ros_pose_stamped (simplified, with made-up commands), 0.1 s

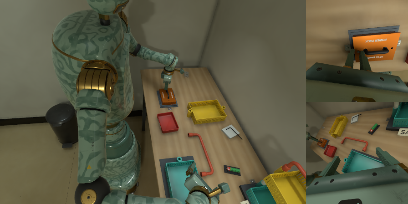R 449 -417 176, 42 68 -61, 68 -68 -29, 110. L 354 232 57, 0 -1 -100, -18 -98 1, 17. Base. Camera 204 -670 861, 5 68 -73, 100 -1 7
right_pose: {position: {x: 0.4487, y: -0.4166, z: 0.1764}, orientation: {x: -0.850, y: -0.284, z: -0.340, w: 0.285}}
right_gripper: {position: 0.1100}
left_pose: {position: {x: 0.3544, y: 0.2317, z: 0.0567}, orientation: {x: 0.996, y: -0.091, z: -0.001, w: 0.007}}
left_gripper: {position: 0.0170}
base: {forward: 0.0000, left: 0.0000, turn_left: 0.000}

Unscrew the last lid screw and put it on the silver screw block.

left_pose: {position: {x: 0.3541, y: 0.2304, z: 0.0572}, orientation: {x: 0.939, y: -0.344, z: 0.001, w: 0.008}}
base: {forward: -0.0001, left: 0.0000, turn_left: 0.000}
